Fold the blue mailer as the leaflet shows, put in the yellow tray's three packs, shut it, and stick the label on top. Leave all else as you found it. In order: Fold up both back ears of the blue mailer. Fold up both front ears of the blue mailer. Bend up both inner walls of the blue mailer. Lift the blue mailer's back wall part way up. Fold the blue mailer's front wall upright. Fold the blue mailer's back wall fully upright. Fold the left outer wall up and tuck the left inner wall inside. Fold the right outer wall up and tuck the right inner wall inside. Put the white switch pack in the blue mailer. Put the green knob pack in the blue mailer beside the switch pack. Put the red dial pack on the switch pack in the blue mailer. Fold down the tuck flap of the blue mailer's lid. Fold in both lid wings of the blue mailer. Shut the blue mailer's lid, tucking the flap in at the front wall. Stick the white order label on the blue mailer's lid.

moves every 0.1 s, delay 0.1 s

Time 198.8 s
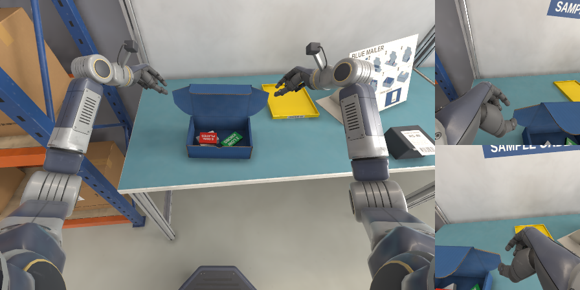C552 R551601390438577516525500597017t515524625i515570625m507543574r490540566l479540559e587604290 L451602393563577514521501402017t515476625i516431625m506456574r490459566l479461560e409599292 E500552

hold
R499499498
hold
hold
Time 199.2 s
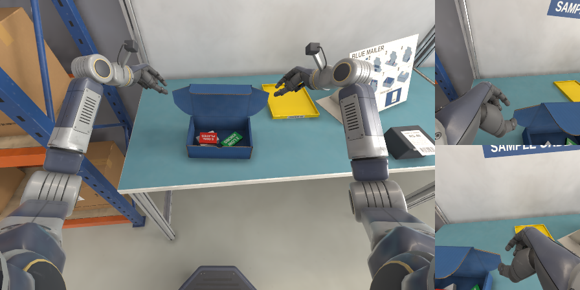C552 R551601390438577516525499597017t515524625i515570625m507543574r490540566l479540559e587604290 L451601393563577514521501402017t515476625i516431625m506456574r490459566l479461560e409599292 E500552

hold
R497502500 L502502499
R495505500 L505505500
R492510501 L508510501
R488514503500501500500 L511514502
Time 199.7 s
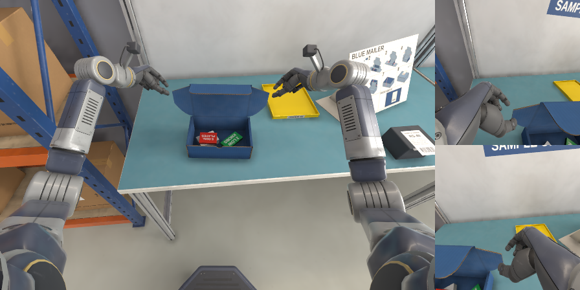C552 R549604391438577516525500597017t515524625i515570625m507543574r490540566l479540559e585605289 L453604394563577514521501402017t515476625i516431625m506456574r490459566l479461560e410601292 E500552

R487515504 L513515502
R488514503 L512514502499500499500
R491511502 L509511501
R494506501500501501500 L506506500
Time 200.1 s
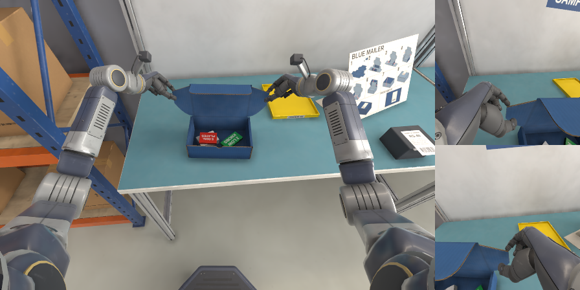C552 R544610393438577516525500597017t515524625i515570625m507543574r490540566l479540559e582607289 L458610395563576513521499402017t515476625i516431625m506456574r490459566l479461560e413603292 E500552

R497503499 L502503499
R499500498500500500500
hold
R500499499t500505500i501495500 L500499499t500494500i499503500
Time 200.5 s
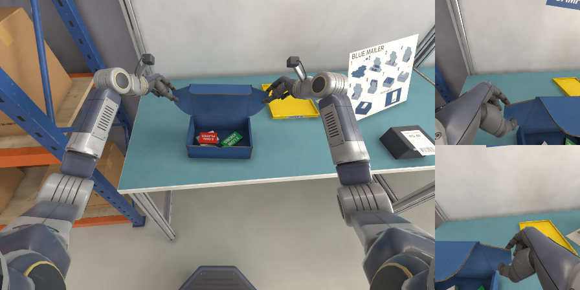C552 R543611393438576517526500597017t515524625i515570625m507543574r490540566l479540559e582608289 L459611395563576513521499402017t515476625i516431625m506456574r490459566l479461560e413603292 E500552

Lt500493500i499504500
Rt499505500i500495500 Li500504500
Rt500505500i500495500 Lt500495500i500505500
Rt500504500i500495500 Lt500495500i501505500
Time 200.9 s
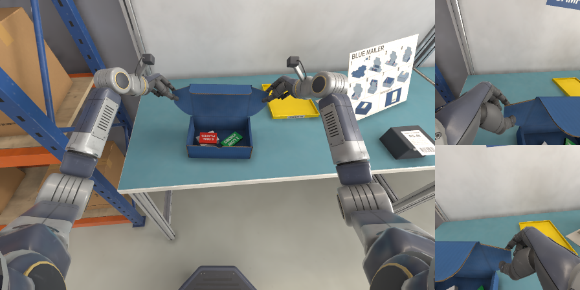C552 R543611393438576517526500597009t515530625i515564626m507543574r490540566l479540559e582608289 L459611395563576513521499402008t515469625i515436625m507456574r490459566l479461560e413603292 E500552

Rt500505500i500494500 Lt500495500i500505500
Rt500505500i501494500 Lt500495500i501505500
Rt500505500i501494500 Lt500495500i501505500
Rt500505500i501494500 Lt500495500i501505500
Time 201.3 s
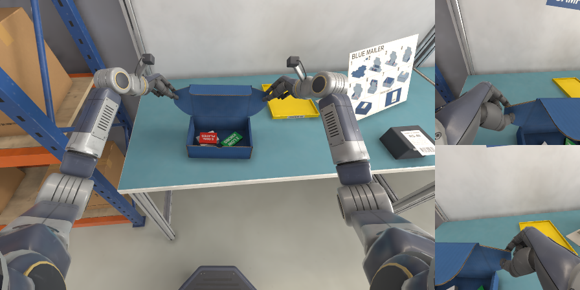C552 R543611393438576517526500597000t515536625i516557626m507543574r490540566l479540559e582608289 L459611395563576513521499402000t515463625i516442626m506456574r490459566l479461560e413603292 E500552

Rt500505500i501494500 Lt500494500i500505500
Rt500505500i501495499 Li500505500
Rt500506498i501492497 Lt501493498i501506498
Rt502519491i503479490m500500498r500501498l500500498 Lt502480491i504519491m500500498r500500498l500500498
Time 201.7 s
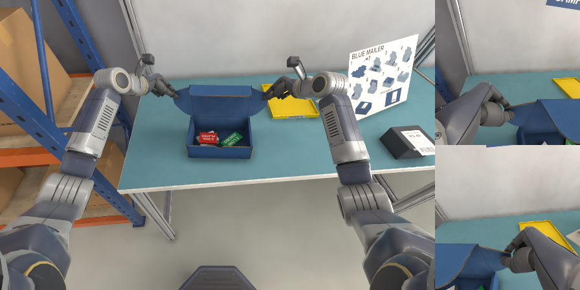C552 R543611393438576517526500597000t515539625i517554626m507543574r490540566l479540559e582608289 L459611395563576513521499402000t515460625i516445626m506456574r490459566l479461560e413603292 E500552

Rt504531483i506468482m500500497r500500497 Lt504468483i506530483m500500497r500500497
Rt505534481i507466480m500500497r500500497l500500497 Lt505464480i507533480m500500497l501500497
Rm500500497r500500497 Lm500500497r500500497
Rm500500497r500500497l501500498 Li507533480m500500497r500500497l501499498
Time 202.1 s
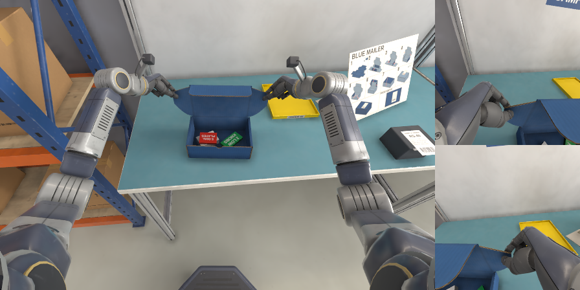C552 R543611393438576516526500597000t514541624i517552625m507543570r490540563l479540556e582608289 L459611395563576513521499402000t515457624i517446625m506456571r490460563l479461557e413603292 E500552

Rm500500497r500500497l501501498 Lm500500497r500500497l500500498
Rm500500497r500500497l500501498 Lm500500497r500500497l500500498
R500499498500502500500 L499499498501498500500
R500499497500505500500m500500497r500501497l500500498 L499499497501495500500m500500497r500499497l500499498
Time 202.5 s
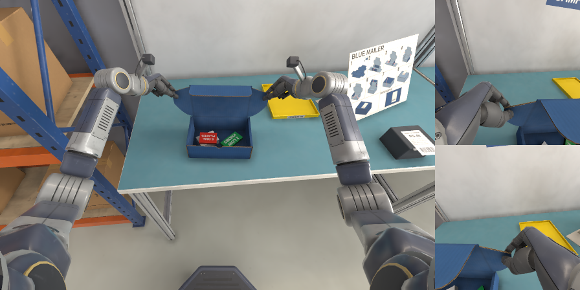C552 R543611393438576517527500596000t514541624i517552625m507544567r490540559l479541554e582608289 L459611395563576514522500402000t515457624i517446625m507456567r490460560l479460554e413604291 E500552

R500499495501508500500 L499499495501491500500
R500500494501512500500m500501497l500501498 L500499494501488500500m500500497l500499498
R500500493501514500500 L500500493501486500500m500499498r499499498l500499498
R499500493502515500500r499501499l500501499 L500500493502484500500e504509493
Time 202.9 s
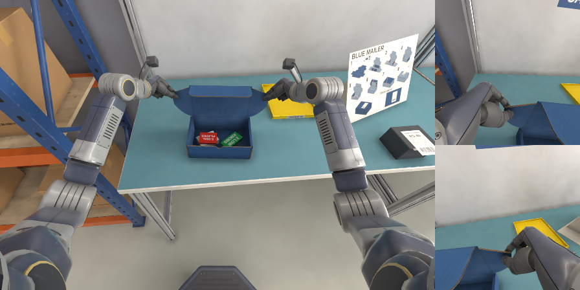C552 R543611392441576528543499590000t514541624i517552625m507544563r490541557l478541552e579612286 L459611394560576525538501408000t514457624i517446625m507456564r490459557l478459552e415608288 E500552

R499500493502516500500 L500500492502484500500
R499501491501516500500 L500501491501484500500
R498501489501516500500t508532482r500502499 L501501489500484500500
R496501488500515500500e492506496 L503501487500485500500
